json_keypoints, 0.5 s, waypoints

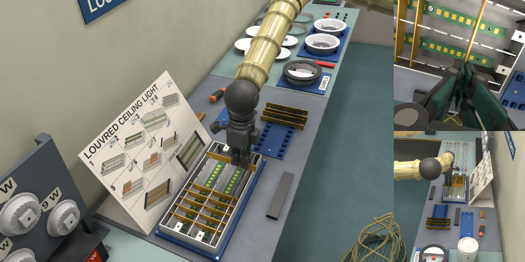R 675 91 100, 0 0 -100, -12 -99 0, 1. Camera 515 742 812, 31 -69 -66, -94 -34 -8
{"arm": {"points": [675.1, 91.5, 219.9, 676.1, 101.6, 99.8, 673.6, 80.9, 99.9]}}

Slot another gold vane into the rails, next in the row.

{"arm": {"points": [699.2, 151.4, 205.8, 701.0, 161.7, 85.8, 698.5, 141.9, 85.7]}}
